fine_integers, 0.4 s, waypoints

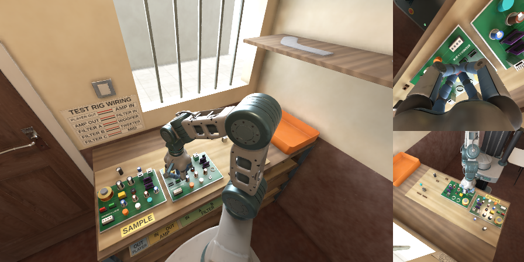R 418 2 93, 0 -1 -100, 100 1 0, 0, tips 0 -8 157, 15 0 157, 0 11 156, -15 0 157. Base. Camera 15 125 713, 67 -35 -65, -46 -89 0
41806,199,9270,22035,22327,-177,0,0,-785,15656,1530,0,15657,0,1058,15642,-1523,0,15670,0,0,0

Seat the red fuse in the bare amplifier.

42910,4832,8792,22093,22313,63,0,0,2632,12737,-3207,0,11185,0,-3582,10888,3228,0,11107,3,1,9
